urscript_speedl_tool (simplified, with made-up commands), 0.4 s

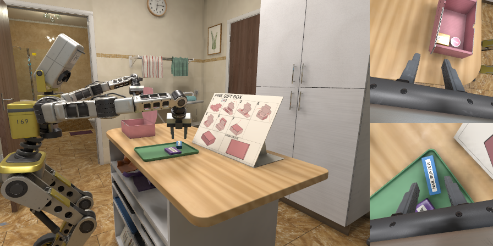R -29 254 1039, -1 89 45, 100 0 2, 50. L -326 126 1588, 30 76 -58, -89 0 -46, 43. Base. Camera 319, 0 18 98, 100 0 0

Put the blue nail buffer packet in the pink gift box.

right: speedl(in_tool([-0.044, -0.001, 0.083, 0.00, 0.00, -0.02]), a=5)
right: rq_move(140)
left: speedl(in_tool([0.000, 0.000, 0.000, 0.00, 0.00, 0.00]), a=5)
left: rq_move(155)
set_base([0.000, 0.000, 0.000])
